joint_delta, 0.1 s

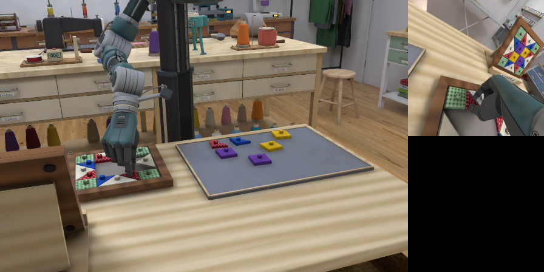R joints -21 30 32 88 17 -53 35, 324 -588 38, 2 0 -100, 57 -82 1, 1, tips 15 36 124, 17 58 125, 7 45 63, -10 43 56, -22 42 51. Torso joints 827. Base. Camera 1032 -1111 458, -62 70 -36, 75 66 -2

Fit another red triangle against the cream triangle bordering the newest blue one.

R501500500500500499500499t501504499i500497499m500500500r500500500l501500500 B500500500
